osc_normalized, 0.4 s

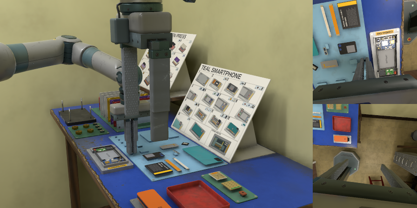R 389 -349 1118, 0 0 -100, 0 -100 0, 128. L 535 248 822, 0 0 -100, -100 -7 0, 8. Base. Camera 219 -871 1285, 33 91 -25, 94 -35 -2

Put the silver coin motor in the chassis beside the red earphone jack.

[0.000, 0.000, 0.000, 0.000, 0.000, 0.000, -1.00, -0.183, 0.070, 0.144, 0.000, 0.000, 0.000, 0.91, 0.000, 0.000, 0.000]
